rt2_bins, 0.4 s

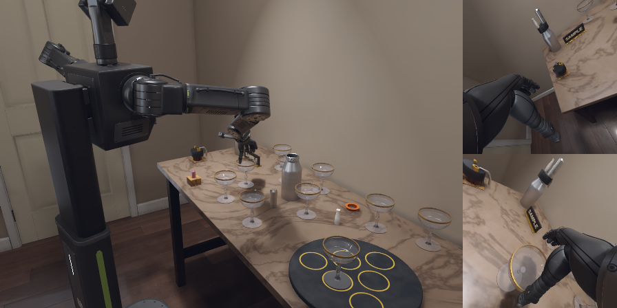R 583 -64 134, 7 3 -100, 90 42 7, 81, tips 12 -20 98, 18 99 99, 3 100 99, -10 100 96, -24 97 79. L 390 415 231, 0 0 -100, -100 0 0, 81, tips 13 10 103, 18 -89 104, 3 -90 105, -11 -90 102, -24 -88 86. Base. Camera -411 -1035 675, 64 68 -35, 72 -69 -2

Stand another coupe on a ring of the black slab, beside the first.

0 128 127 110 128 128 128 0 128 128 128 128 128 128 128 128 128 128 128 128 128 128 128 128 128 128 128 128 128 0 128 128 128 128 128 128 128 128 128 128 128 128 128 128 128 128 128 128
